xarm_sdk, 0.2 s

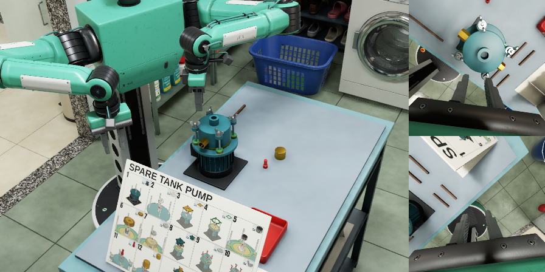R 517 -313 261, -1 -1 -100, -16 -99 1, 32. L 494 -13 270, 0 0 -100, 80 -61 0, 32. Base. Camera 1564 -676 1123, -67 42 -61, 56 83 -4
right.set_servo_cartesian([517.2, -313.0, 260.7, 179.5, 0.5, -9.2])
right.set_gripper_position(244)
left.set_servo_cartesian([493.6, -12.5, 269.6, -179.9, -0.2, 52.7])
left.set_gripper_position(245)
base.move(0.0, 0.0, 0.0)

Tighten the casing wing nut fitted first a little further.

right.set_servo_cartesian([517.4, -313.1, 260.5, 179.5, 0.6, -9.2])
left.set_servo_cartesian([484.5, 9.0, 270.1, -179.9, -0.2, 75.3])
